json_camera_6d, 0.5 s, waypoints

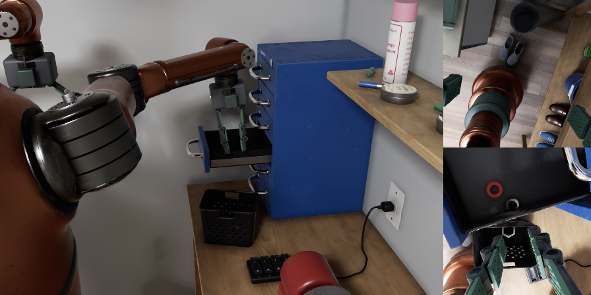R 37 -10 1290, 13 90 43, 98 -17 6, 35. L -405 -32 1035, 2 90 44, 99 -8 12, 138. Camera 823, -2 -90 -44
{"right": {"position": [0.037, -0.010, 1.290], "rotation": [-0.128, -0.411, 0.902, 0.984, -0.170, 0.062], "gripper": 0.035}, "left": {"position": [-0.405, -0.032, 1.035], "rotation": [-0.145, -0.429, 0.891, 0.989, -0.079, 0.123], "gripper": 0.138}}

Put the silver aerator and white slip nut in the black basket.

{"right": {"position": [0.034, -0.035, 1.329], "rotation": [-0.136, -0.410, 0.902, 0.982, -0.173, 0.070], "gripper": 0.035}, "left": {"position": [-0.405, -0.032, 1.035], "rotation": [-0.145, -0.428, 0.892, 0.989, -0.078, 0.123], "gripper": 0.138}}
